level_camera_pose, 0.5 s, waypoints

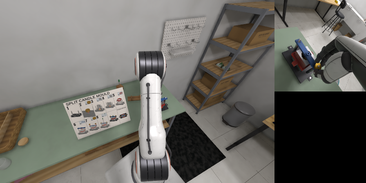R 141 708 605, 0 100 2, 76 1 -65, 17, tips 21 43 176, 33 82 178, 8 81 177, -14 57 88, -30 57 79. Base. Head -36 45. Camera 842, 0 70 71, 100 0 0
R535677401500600502576501435017t500500500i500500500m500500500r500500500l500500500 B500500500 E500500

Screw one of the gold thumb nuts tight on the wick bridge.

R535677401499600502532502405002t505522494i498490497m500489495r500501494l499502494
